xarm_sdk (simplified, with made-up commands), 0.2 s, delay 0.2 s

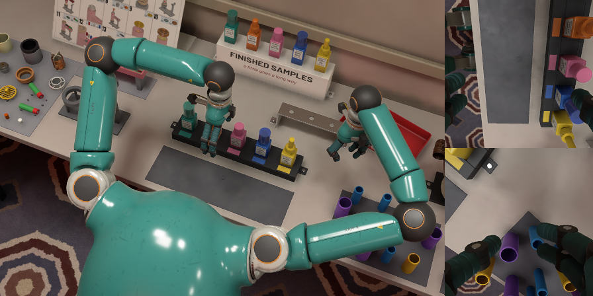R 456 -331 180, -1 1 -100, 68 -73 -1, 35, tips 0 -26 146, 12 25 147, -12 25 147. L 371 0 218, 0 0 -100, 100 -7 0, 104, tips 0 61 146, 12 -60 147, -12 -60 147. Base. Camera -477 -301 1520, 52 18 -84, 35 -94 2
right.set_servo_cartesian([456.5, -330.9, 179.6, -179.3, -0.1, 43.1])
right.set_gripper_position(233)
right.move_thumb(0.0, -26.2, 145.7)
right.move_index(11.5, 25.3, 146.8)
right.move_middle(-11.5, 25.5, 146.7)
left.set_servo_cartesian([371.3, -0.4, 218.1, 179.8, 0.3, 85.8])
left.set_gripper_position(700)
left.move_thumb(0.0, 61.2, 145.9)
left.move_index(11.5, -59.7, 146.9)
left.move_middle(-11.5, -59.9, 147.0)
base.move(0.0, 0.0, 0.0)

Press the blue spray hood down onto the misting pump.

right.set_servo_cartesian([456.7, -331.0, 179.4, -179.3, -0.1, 43.1])
right.set_gripper_position(228)
right.move_thumb(0.0, -25.5, 145.8)
right.move_index(11.5, 26.0, 146.7)
right.move_middle(-11.5, 25.2, 146.6)
left.set_servo_cartesian([369.8, 0.7, 219.2, 180.1, 0.1, 85.8])
left.set_gripper_position(701)
left.move_thumb(0.0, 61.4, 145.8)
left.move_index(11.5, -59.5, 146.8)
left.move_middle(-11.5, -60.2, 147.0)
base.move(-0.1, -0.2, 0.0)
